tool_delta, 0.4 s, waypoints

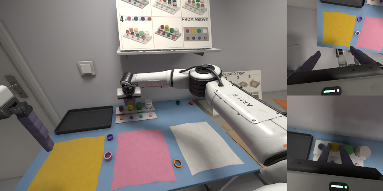R -93 414 567, -8 86 50, 99 0 17, 39. L -310 250 129, 0 100 0, 91 0 42, 128. Base. Head -25 32. Camera 491, 0 53 85, 100 0 0

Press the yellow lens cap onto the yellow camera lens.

R503500495500499500461 L501500500 B500500500 E501501
